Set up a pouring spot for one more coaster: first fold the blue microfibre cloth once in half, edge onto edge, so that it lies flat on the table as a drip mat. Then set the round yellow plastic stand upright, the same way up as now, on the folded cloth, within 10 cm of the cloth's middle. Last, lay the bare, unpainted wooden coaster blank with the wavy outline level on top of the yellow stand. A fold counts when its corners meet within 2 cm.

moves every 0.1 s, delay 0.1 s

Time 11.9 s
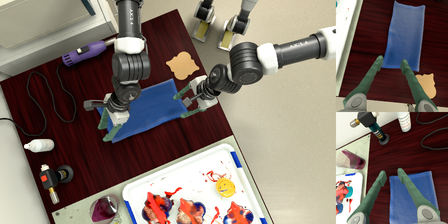C584 R434731255457574448455532583036e466659367 L504734279454587481463500593056e610646310

hold
R501500501500500500540 L500500500500500500536
R510499510501501495540 L506498491499498501500
R523498522502502488540 L514495478498496501500
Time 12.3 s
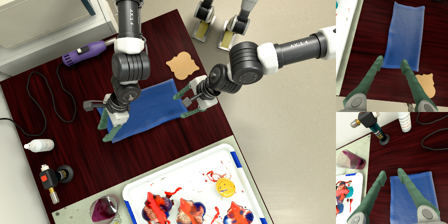C584 R434732255457574449455532583036e466658367 L504734279454587481463500593056e610646310

R535497533504504482540 L522493465498493502500
R544497541506506478540e472482519 L527491457497491503500e523496495
R549497546507506476540 L531491453497491503500
R550498547508506475540 L532491451497491504500
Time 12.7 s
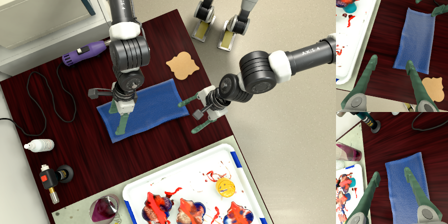C584 R448731267472584454468537587084e456652374 L512731266453585474454502589092e617645308

R550501547509507475500 L531495451496490504500
R550503547510507475500e478499517 L531496450496490504500
R550505547511507476500e481498516 L531497451496490504500
R550506548512507476500e481507515 L531497451496490505500e518509496
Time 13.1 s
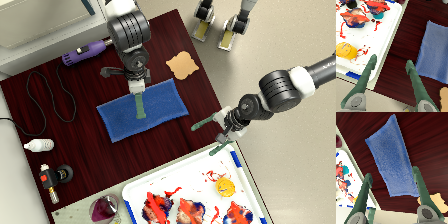C584 R471730289503594466492534594124e443650384 L527728242453580462441503580092e629648305

R551510548513507476500e480519514 L532502452497491505500e516511495
R550509546512507477500e481523513 L530500450496491506500e516511498
R547512545513506479500e483526513 L528504455496492505500e512514497
R543509540512506480500e485526512 L526502459496493505500e510513497
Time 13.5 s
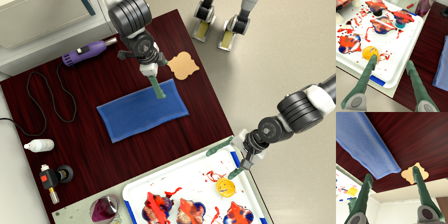C584 R493734309531593480511518598124e435659390 L540728221453574452430502572092e634653304

R536510535511505483500 L522505468498494504500
R528504525508503487500 L516498473497495504500
R517506517506501492500 L510504486
R507501507 L504500493499498501500
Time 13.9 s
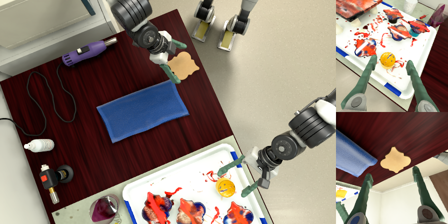C584 R506737321547587488519503598124e432666393 L547729209453570447425500566092e636657303

R502500502501500498500
hold
L500501501
R504506499 L498509498
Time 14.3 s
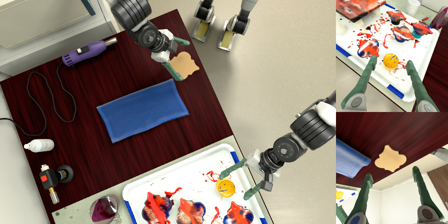C584 R507738323550586490519500598124e431668393 L549729207453569446424500565092e636657303

R510515498 L496520494
R511520497 L494527492
R508520497 L493527491
R505518499 L493523492
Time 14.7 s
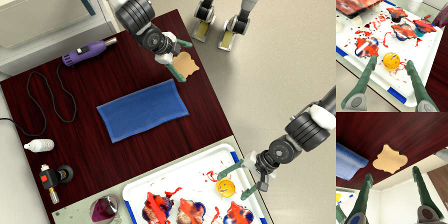C584 R511744322551586490519500598124e433672391 L547737205453570446424500565092e630665302

R504516500 L494518493
R502512500 L495514494
R501510500 L495511495
R499506500 L498507497
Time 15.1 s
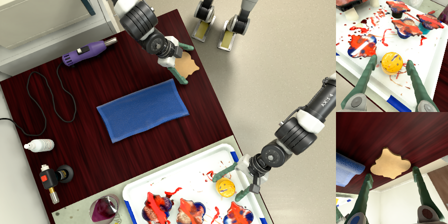C584 R512749322551586490519500598124e434675390 L544744202453569446424499565092e625670303

hold
hold
R500502500500500500490 L500500500500500500468
R500502501500500500490
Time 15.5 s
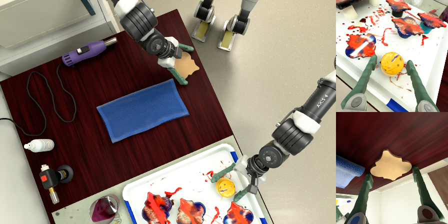C584 R512750321551586490519500598123e434676391 L544746202453569446424500565092e623672303

R500502501500500500490
R500503500500500501489
hold
R500503499500500500500
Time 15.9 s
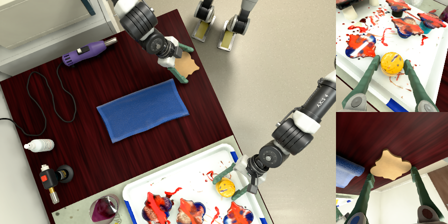C584 R512750322551586490519500598113e434676391 L544746202453569445424500565067e623671303

hold
R500503500500500500493
L500501499500500500497
R500503500500500500504 L500501499500500500497
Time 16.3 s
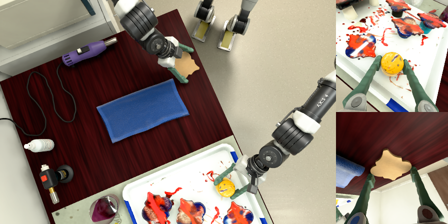C584 R512750322550586490519500598111e434676390 L544746202453569446424500565062e623671303

hold
L500501500500500500497
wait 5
L500502499
hold
hold
R498498500 L499489500e500488499
R496492500 L496476503
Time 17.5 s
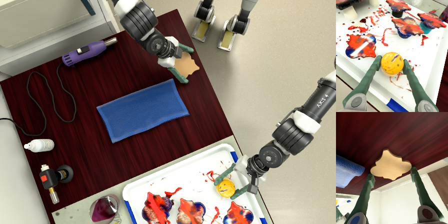C584 R512750322551586490519500598111e433676391 L544746202453569445424500565062e624670303

R495483501e497486502 L486469514500502500500
R493478502 L475476528500503499500
R489477503500502500500 L468486536500503499500
R484479503500504500500 L465497539501503500500
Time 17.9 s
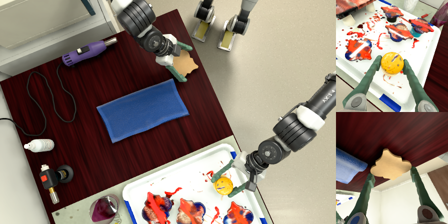C584 R510744322550586490519500598111e432672392 L538736207452569446426500567062e625663303

R480482504500506501500 L463501540501503500500e495493503
R477486505501508501500 L463501541500504500500e489492502
R475490506501509500500 L463500541500504500500
R474494506500509500500 L464500541501504500500
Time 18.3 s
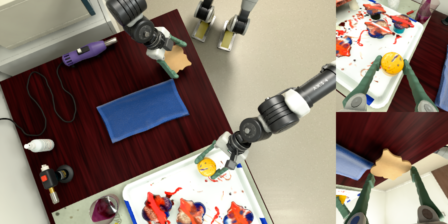C584 R501736324548586485529500596111e426668400 L521735227449570449429500571062e622659304

R475496505500509501500 L464500541501504500500
R476496505500509501500 L464501540500504500500e480495505
R478495505500509500500 L464501540500504500500
R479496505500509500500 L464500540500503500500
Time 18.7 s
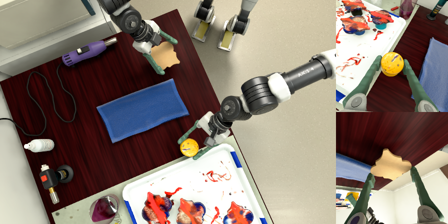C584 R491734326546587479541500591111e422668407 L508735242447570452433500574062e616658306

R480497505500508500500 L464501541500503500500
R482497504500507500500 L464501540500503500500e474499509
R484497503500506499500 L464501539500504500500e474498510
R485497503500505499500 L466501538500504500500e474498511
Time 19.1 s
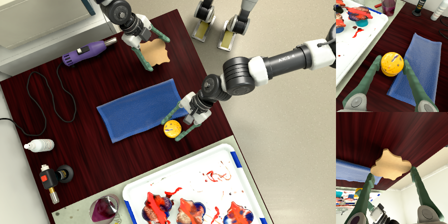C584 R482733328543586473552500585111e417668415 L491735261444570455437500577062e603658310

R486497503500505500500 L470503534500503500500
R489497503500504500500 L474507529500502500500
R491498502500504500500 L482515521
R492499501500503500500 L489519512500501501500
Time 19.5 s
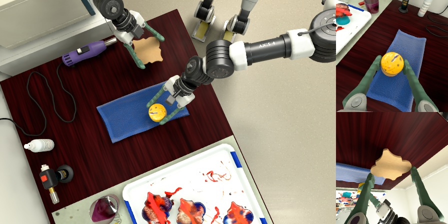C584 R477731330542586471557500582111e416668419 L480737274443570457440500580062e595659313

R494499501500503500500 L495518505500501501500
R495499501 L499514502e497506501
R496499501500501500500 L500508500
L500502500
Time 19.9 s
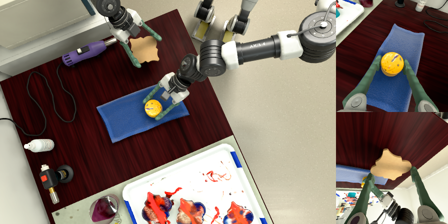C584 R474731330541586469561500579111e415668422 L477745277442569457441500580062e592663315

hold
hold
L501501499500500499530
hold
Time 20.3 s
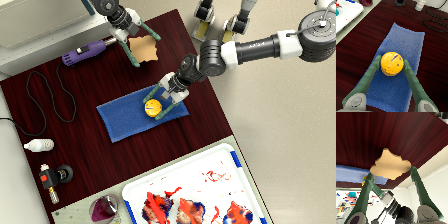C584 R474731330541586469561500579111e415668422 L477745278442569457441500580062e592664315

L500501500500500500500
hold
hold
hold
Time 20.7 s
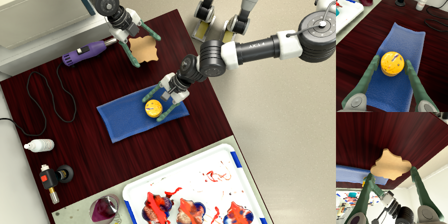C584 R474731330541586469561500579111e415668422 L477745277442570457441500580084e592664315

hold
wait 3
L501497501
L505485504
R501500498 L511471507
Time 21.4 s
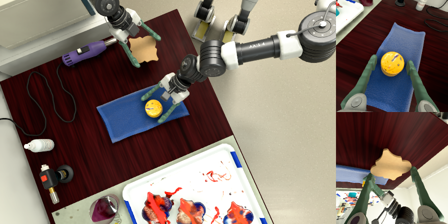C584 R474731330541586469561500579111e415668422 L477744278442570457441500581092e593662314

R503499486 L521461510e523470492
R505499471e511495474 L530459511e530467491
R506499458e517493464 L539465509e538470490
R507498450e522493459 L547473507e544476489
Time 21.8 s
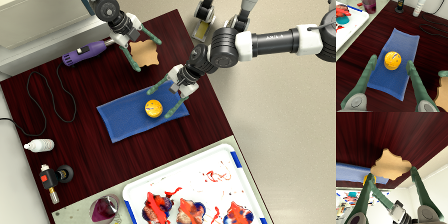C584 R475731322541586469561499579111e419666412 L487728282442569457441500580092e606650310

R508498448e526494457 L551478507e549481490
R508498449e529493458 L552480508e549482493
R507498451 L551482507e548483496
R507497454 L548484506e546487498
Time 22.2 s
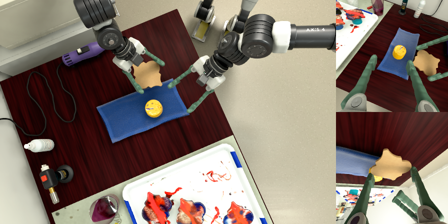C584 R478730301541586470561499580111e431663393 L508718285442569457441500580092e627642307

R506498458 L541487505e539490500
R505499462 L531490504
R504503467 L517495502
R504506473
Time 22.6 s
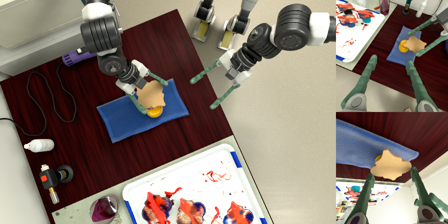C584 R481729283541586469561499580111e446660379 L524713287442569457441500580092e640639307

R503511481 L500500500
R501514489
R500514495
R499510498 L500500500
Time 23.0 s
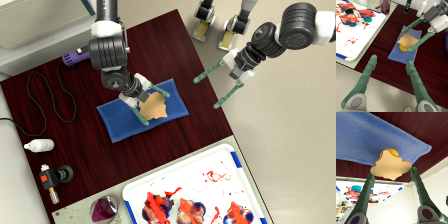C584 R482734276541586469561500579111e453662374 L525713287442569457441500581092e640639307

R500506500
R500502500
hold
hold
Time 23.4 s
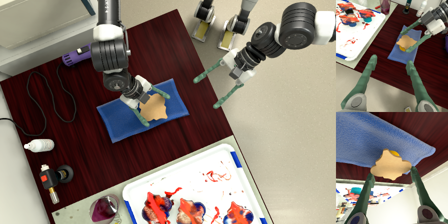C584 R482737276541586469561500579111e453663374 L525713287442569457441500581092e640639307

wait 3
L501499501
hold
L500499500
hold
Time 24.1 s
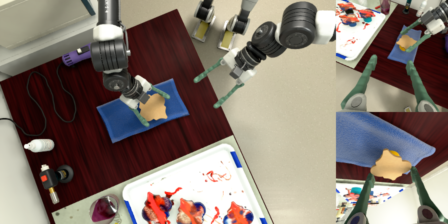C584 R482736276541586469561500579111e453663374 L525713287442569457441500580092e640638307

hold
R500500500500500500512
hold
hold
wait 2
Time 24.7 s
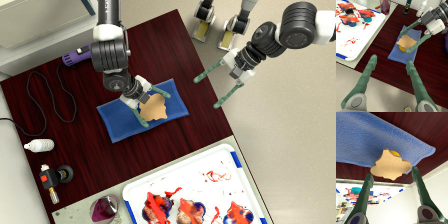C584 R482736276541586469561500579123e453663374 L525713287442569457441500581092e640638307

hold
hold
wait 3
R500494500
R500484500
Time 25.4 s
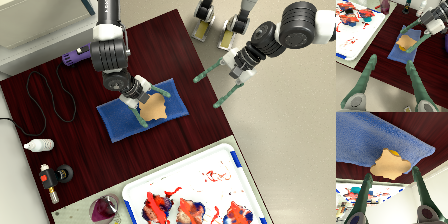C584 R481736276541586469561500579124e453663374 L525713287442569457441500581092e640639307

R497471504
R493462511
R486460518
R481463525e475476524
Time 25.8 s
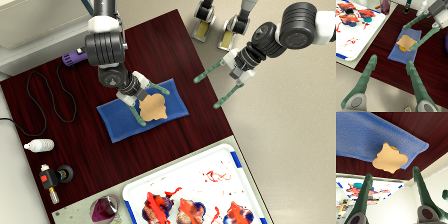C584 R480726278540586468561500579124e451657376 L525713287442569457441500581092e640639307

R479470526e473476526
R482476524e480481523
R489483516e487487515
R495492507
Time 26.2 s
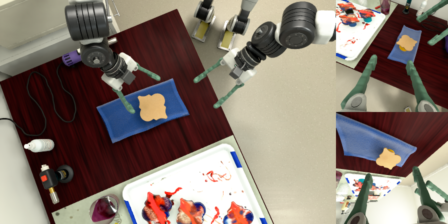C584 R472711289540586468561501579124e439647388 L525712287442569457441500581092e640638307

R499500501
hold
hold
R500500501
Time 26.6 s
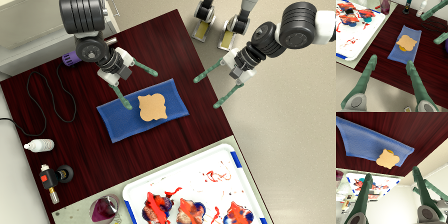C584 R471710290541586469561500579124e439647388 L525713287442570457441500581092e640639307

hold
hold
hold
hold
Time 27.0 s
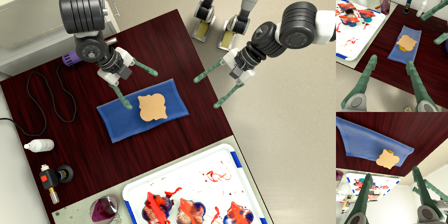C584 R471710290541586469561500579124e439647388 L525713287442569457441500581092e640639307

hold
hold
hold
hold
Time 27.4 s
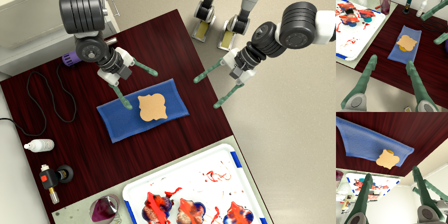C584 R471710290541586469561500579124e439647388 L525713287442569457441500580092e640639307

hold
hold
hold
hold
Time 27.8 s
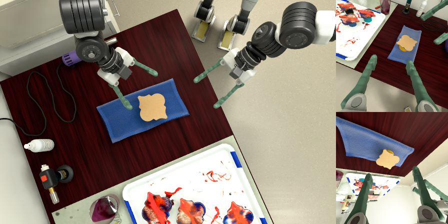C584 R471710290541586469561500579124e439647388 L525713287442569457441500580092e640639307

done
